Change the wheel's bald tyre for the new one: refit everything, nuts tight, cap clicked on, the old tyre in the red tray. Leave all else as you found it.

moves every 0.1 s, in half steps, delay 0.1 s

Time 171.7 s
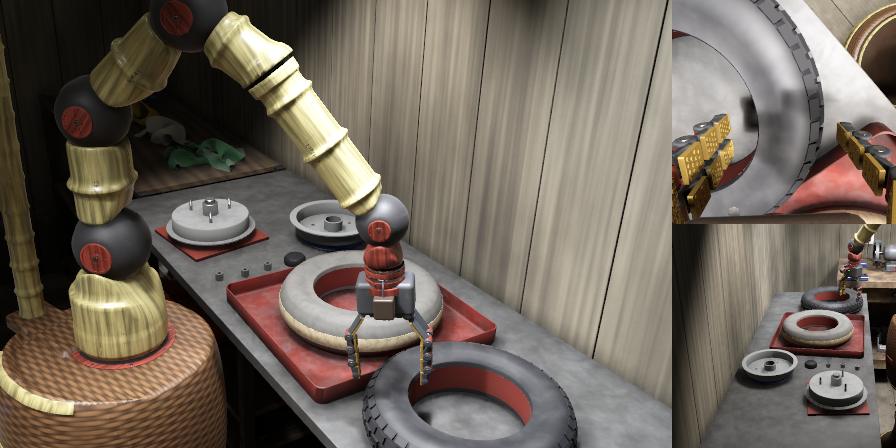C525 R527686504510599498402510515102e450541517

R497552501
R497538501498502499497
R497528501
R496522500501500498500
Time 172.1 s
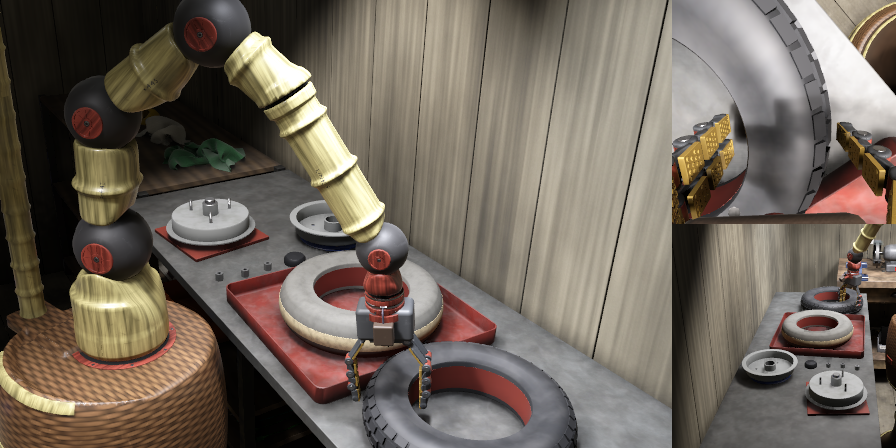C525 R527697505510599498402510516102e456545516

R497510498
R498500499500500500497
R497496501500500500500
R497496501500500500460
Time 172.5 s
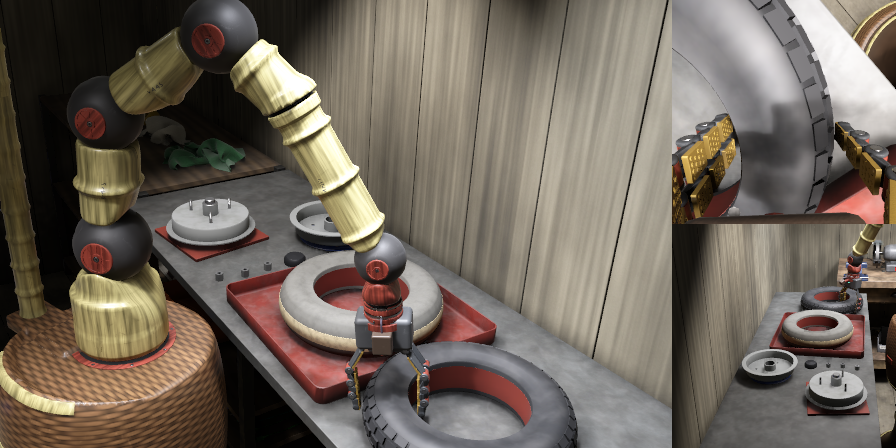C525 R527699504510599498402510516099e458546516

R498496499500500500460
R498496499500500500460
R497496501501500498460
R498496499501500498460
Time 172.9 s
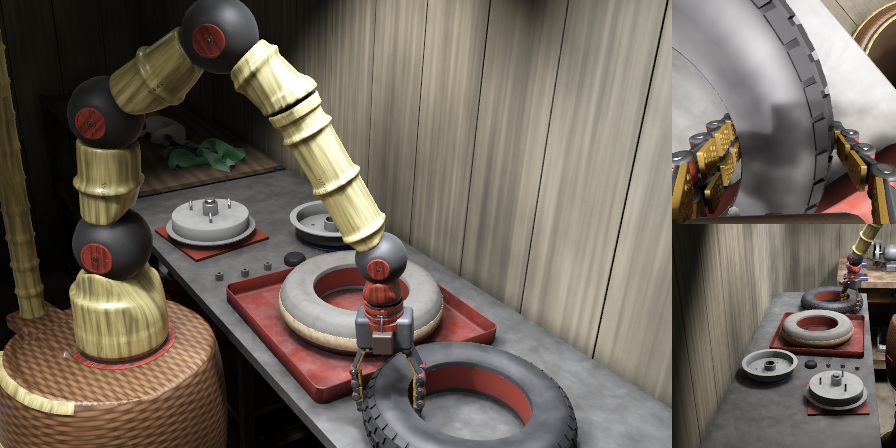C525 R526699505509600498402510516079e457546516

R504498498499500497460
R503498499499500497490
R503498499499500497490
R504498498499500497490
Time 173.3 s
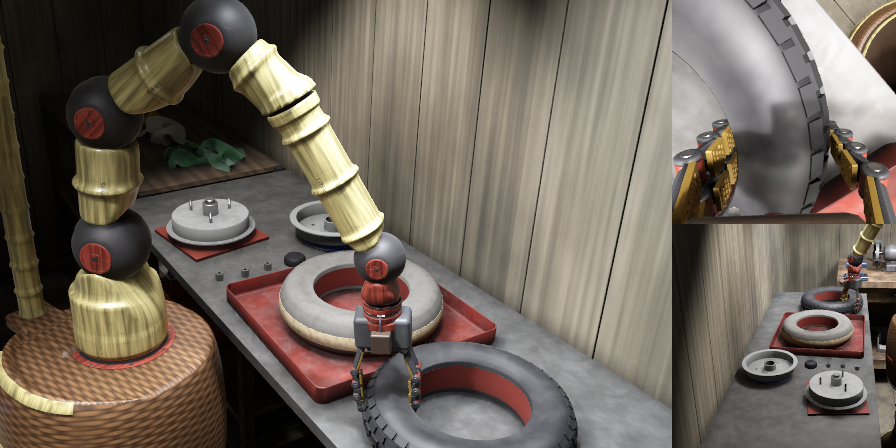C525 R526699505509600498402509516075e458546516

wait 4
R504494498499500495500
R505492499499500490500
R505488499498500485500
R505482499497500482500
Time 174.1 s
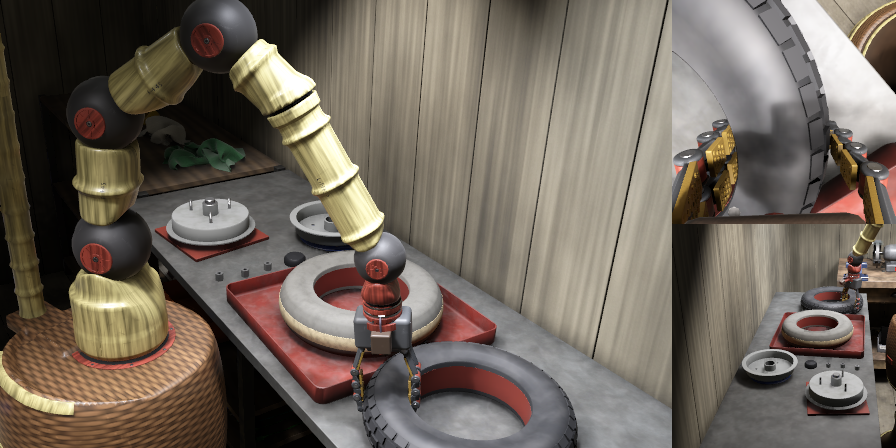C525 R526699505509600498402509516075e457546516

R505474499
R505462499
R504454498
R501454498
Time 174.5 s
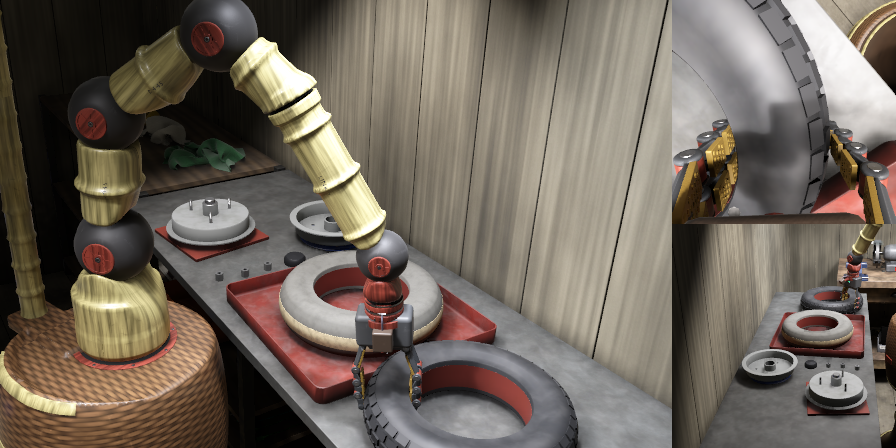C525 R527696504508600498402508516075e455544516

R497446501
R500446500
R504452498
R501460498
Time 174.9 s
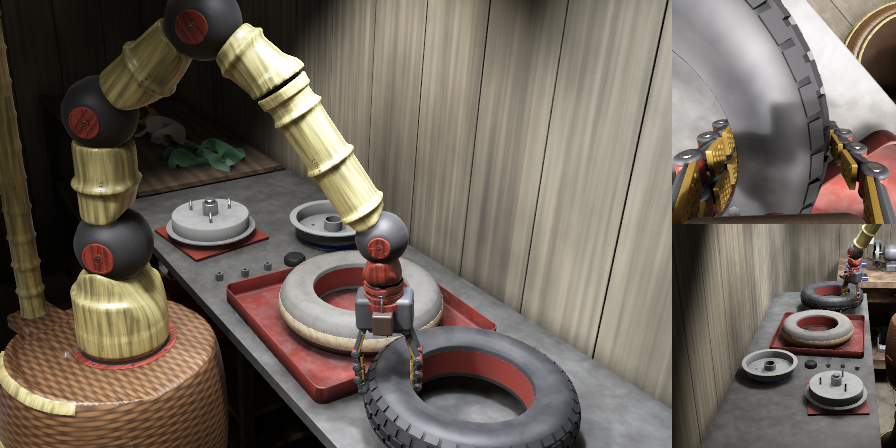C525 R526688505510600498402510516075e450541517

R501464498
R503468499
R500474500
hold
